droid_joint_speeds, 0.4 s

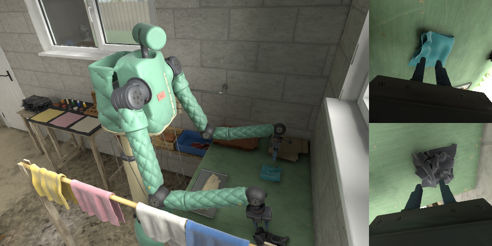R joints 17 15 -7 95 16 -96 -82, 797 -323 937, 24 0 -97, 97 0 24, 40. L joints 24 3 8 79 26 -105 -2, 819 260 897, 0 -43 -90, 0 -90 43, 24. Torso joints 944. Base. Camera 758 -1065 1974, -35 77 -53, 92 38 -6

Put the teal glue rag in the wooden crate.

[0.00, 0.00, 0.00, 0.00, 0.00, 0.00, 0.00, 0.64, -0.01, -0.02, -0.32, 0.16, -0.38, -0.03, 0.21, 0.78, 0.000, 0.000, 0.000, 0.000]
